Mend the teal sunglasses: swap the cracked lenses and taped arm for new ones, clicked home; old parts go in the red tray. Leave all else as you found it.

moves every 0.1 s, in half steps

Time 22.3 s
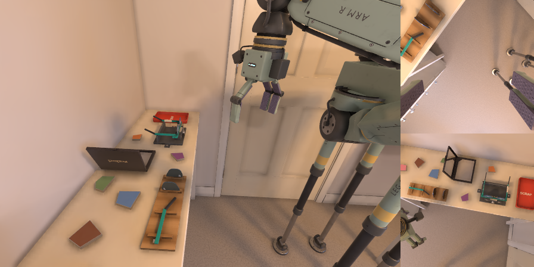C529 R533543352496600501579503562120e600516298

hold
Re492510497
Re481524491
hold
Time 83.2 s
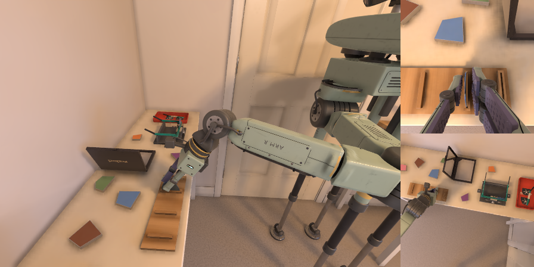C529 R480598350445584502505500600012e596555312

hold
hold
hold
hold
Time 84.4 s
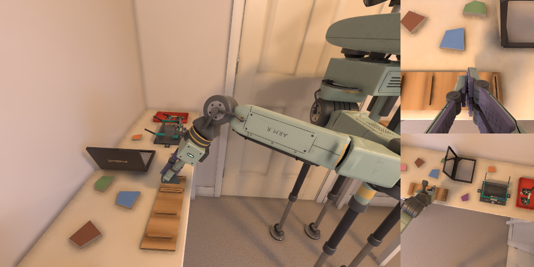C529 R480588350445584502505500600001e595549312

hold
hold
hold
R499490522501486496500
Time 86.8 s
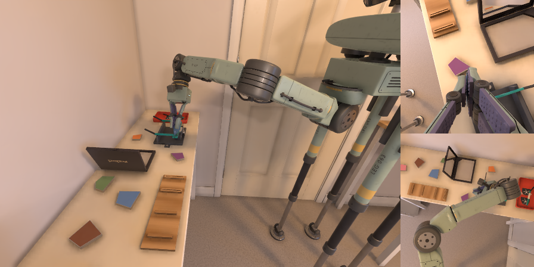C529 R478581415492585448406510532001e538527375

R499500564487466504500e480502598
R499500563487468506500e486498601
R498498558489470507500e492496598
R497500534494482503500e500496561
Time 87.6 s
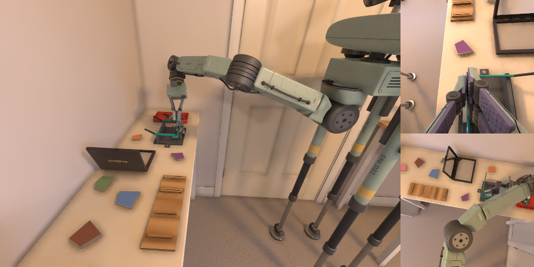C529 R478581430503579439400508504001e535527399

R500540500
R500540498
R500526500
R502514500
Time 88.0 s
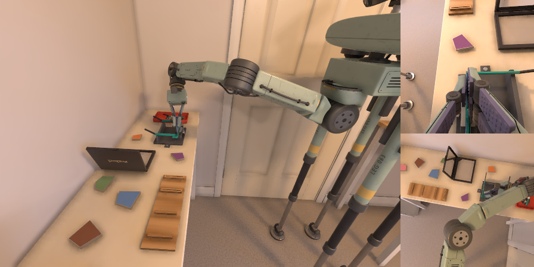C529 R478587430504579439400508505001e534530399

R500510500
R496506501
hold
R499504504499500504500
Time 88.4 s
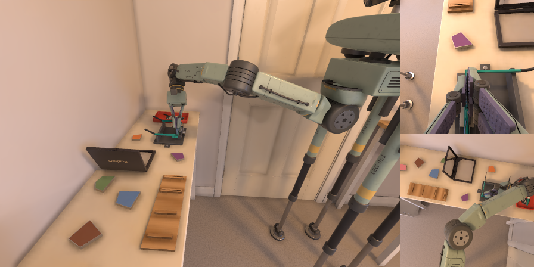C529 R477589430504579439400508505001e534531399

R503502506503500508500
R506504503509500511500
R505504497515498510500
R503504496
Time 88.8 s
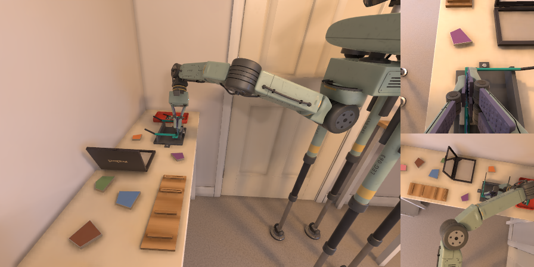C529 R478590430498582442400501505001e534529394

R500502498504500501500
R500502500
hold
hold
R500506498
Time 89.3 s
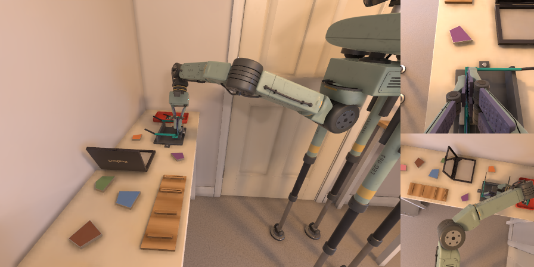C529 R478590430497584445400500505001e535528392

R501510496
R501514496
R499518494
R499522494
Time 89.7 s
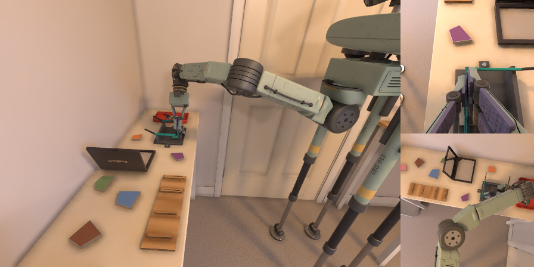C529 R478591430497584445400499505001e535529392

R501524494
hold
hold
R501512496
R500502498
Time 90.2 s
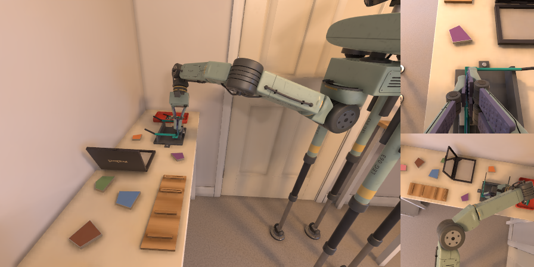C529 R478591430497584445400499505001e535529392

R500498500
R500496500
hold
hold
R500496500500500500511
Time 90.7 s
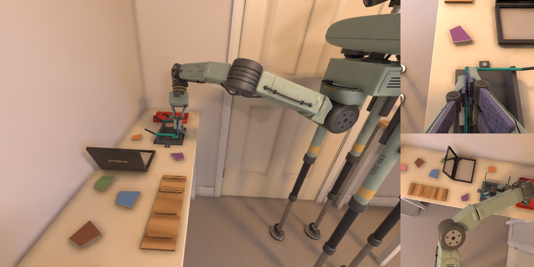C529 R478591430498584445400500505001e535529392

hold
hold
hold
hold
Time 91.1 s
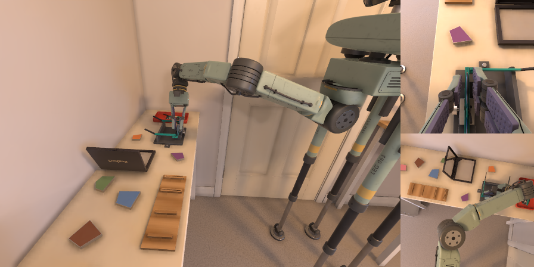C529 R478590430498584445400500505017e535528392

hold
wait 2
R504470499502500500500
R508438499504500501540
R517426496512500500540
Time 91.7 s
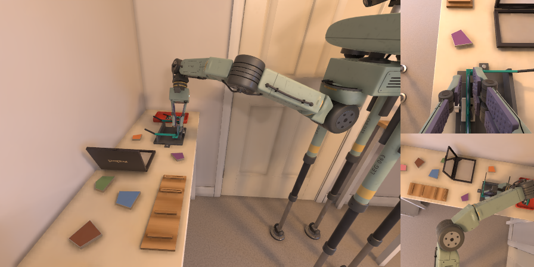C529 R479584430497584446400500505018e536525391

R527434496518500499540
R538442491525500497540
R544446492529500498540
R548446491531498498500
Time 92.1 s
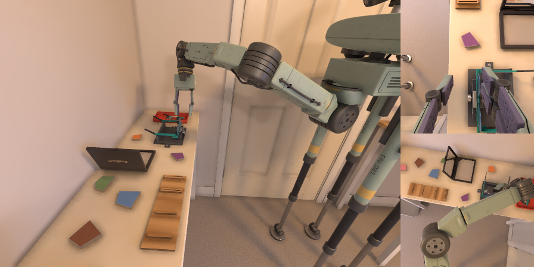C529 R486571428498592462400500505048e542517379

R548450491531498498500
R529472494519500497500
R510490497
hold
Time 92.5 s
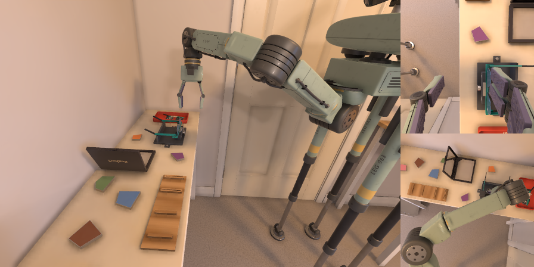C529 R493564427499597475400500505071e547514370

hold
hold
hold
hold
